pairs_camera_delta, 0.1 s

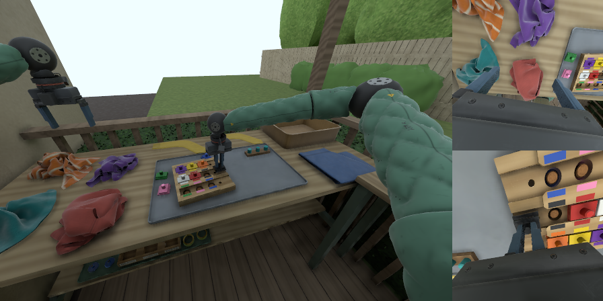R -34 65 729, 0 85 52, -92 21 -34, 14. L -552 -97 544, 0 85 53, 99 -8 14, 110. Camera 1314, 0 -85 -53

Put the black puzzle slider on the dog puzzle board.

R: position x=-1 y=+4 z=+1 rotation rx=-0.1 ry=+0.6 rz=+0.4 grip=-14 | L: position x=+0 y=+0 z=+0 rotation rx=+0.1 ry=+0.0 rz=+0.1
